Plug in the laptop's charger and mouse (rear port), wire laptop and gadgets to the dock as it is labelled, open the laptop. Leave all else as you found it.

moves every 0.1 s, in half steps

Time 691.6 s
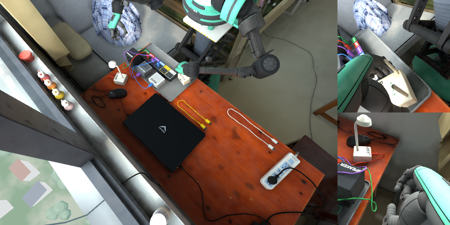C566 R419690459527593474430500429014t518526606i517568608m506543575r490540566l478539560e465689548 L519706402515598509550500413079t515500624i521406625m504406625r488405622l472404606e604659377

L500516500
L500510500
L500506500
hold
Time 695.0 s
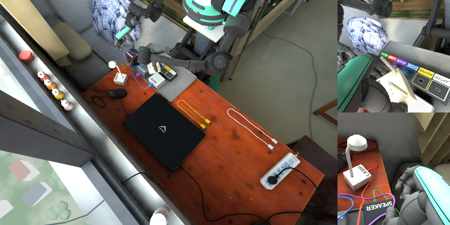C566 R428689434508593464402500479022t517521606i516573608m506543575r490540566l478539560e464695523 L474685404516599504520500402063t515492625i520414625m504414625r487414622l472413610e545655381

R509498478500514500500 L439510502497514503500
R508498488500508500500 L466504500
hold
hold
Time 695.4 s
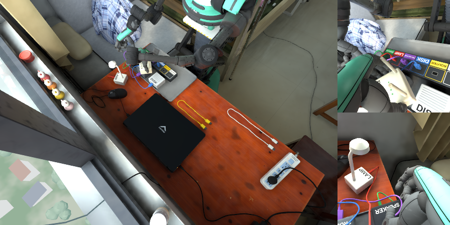C566 R430689430505593463401500487022t517521606i516573608m506543575r490540566l478539560e464695519 L462687404515599501513500401063t514492625i520414625m504414625r487414622l472412610e535652386

hold
hold
hold
B500501500
B500506500
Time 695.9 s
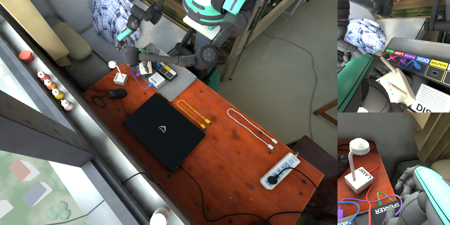C566 R430689430505593463401500487022t517521606i516573608m506543575r490540566l478539560e464695519 L462687404514599501513499401063t514492625i520414625m504414625r487414622l472412610e536652386

R500500500 B499513500
B498520500
B498526500
B498532500
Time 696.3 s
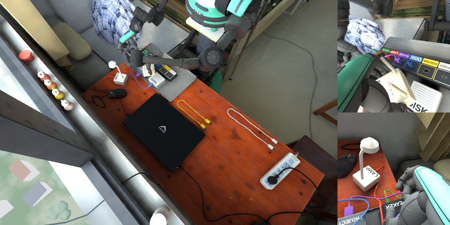C566 R436689425505593463401500487022t517521606i516573608m506543575r490540566l478539560e470695514 L468687399514599501513499401063t514492625i520414625m504414625r487414622l472412610e541652381

B497538500
B496543500
B496549500
B496553500
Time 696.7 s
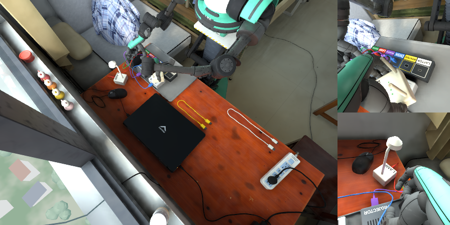C566 R449689414505593463401500487022t517521606i516573608m506543575r490540566l478539560e483695503 L482687388514599501513499401063t514492625i520414625m504414625r487414622l472412610e555652369

B496557500
B495560500
Lt505441477i500535493r501510499l499501500 B495564500
B495566500
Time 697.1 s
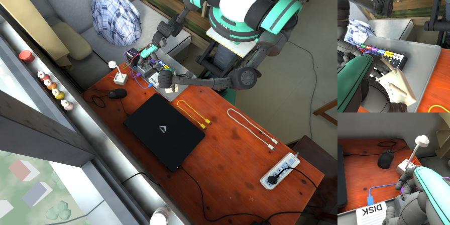C566 R469689397505593463401500487022t517521606i516573608m506543575r490540566l478539560e503695486 L501687371514599501513499401063t514492625i520414625m504414625r487414622l472413610e574652353

B495567500
B495567500
B495568500
B494567500
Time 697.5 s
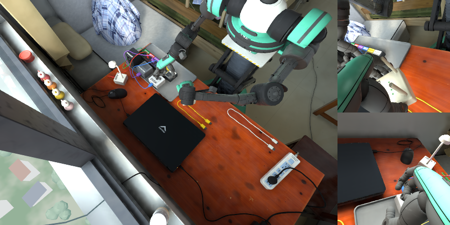C566 R488689381505593463401500487022t517521606i516573608m506543575r490540566l478539560e524695468 L520687355514599501513499401063t515492625i521414625m504414625r488414622l471414610e596652334

B494566500
B495563500
Ll501498499 B496561500
B496558500
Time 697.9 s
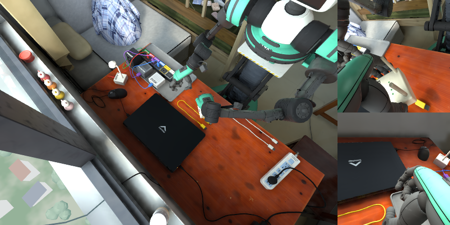C566 R512689361505593463401500487022t517521606i516573608m506543575r490540566l478539560e545695450 L544687335514599501513499401063t515492625i521414625m504414625r488414622l471414610e617652317

B496554500
B496549500
B496544500
B497539500
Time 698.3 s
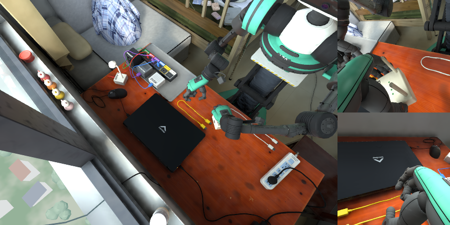C566 R528689347505593463401500487022t517521606i516573608m506543575r490540566l478539560e562695437 L560687321514599501513500401063t515492625i521414625m504414625r488414622l472414610e633652303

B497533500
B498527500
B498521500
B499514500
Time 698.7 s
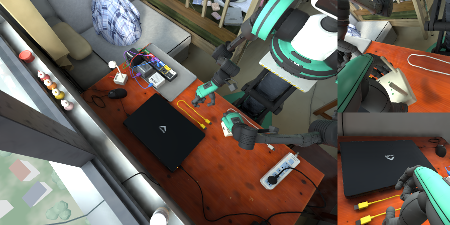C566 R537689339505593463401500487022t517521606i516573608m506543575r490540566l478539560e571695429 L570687313514599501513500401063t515492625i521414625m504414625r488414622l472414610e643652295

B499507500
hold
hold
hold
